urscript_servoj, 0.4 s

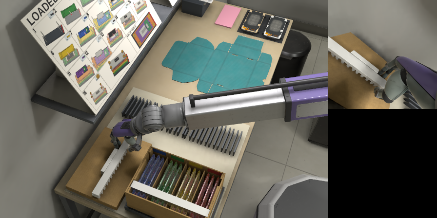R joints -41 79 266 -21 -46 35, 701 531 62, 0 0 -100, 96 28 0, 36, tips 15 22 122, 24 73 123, 7 73 123, -9 31 78, -18 32 70. Torso joints 673. Base. Camera 90 1018 1205, 42 -48 -77, -76 -65 0
servoj([-0.7240, 1.3702, 0.266, -0.3649, -0.8031, 0.6181])
rq_move(157)
set_thumb([0.015, 0.022, 0.122])
set_index([0.024, 0.073, 0.123])
set_middle([0.007, 0.073, 0.123])
set_ring([-0.009, 0.031, 0.078])
set_little([-0.018, 0.032, 0.070])
set_torso([0.673])
set_base([0.000, 0.000, 0.0000])

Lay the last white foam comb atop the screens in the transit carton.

servoj([-0.7244, 1.3631, 0.267, -0.3683, -0.7966, 0.6228])
rq_move(203)
set_thumb([0.015, 0.032, 0.122])
set_index([0.024, 0.065, 0.123])
set_middle([0.007, 0.063, 0.123])
set_ring([-0.009, 0.031, 0.077])
set_little([-0.018, 0.033, 0.071])
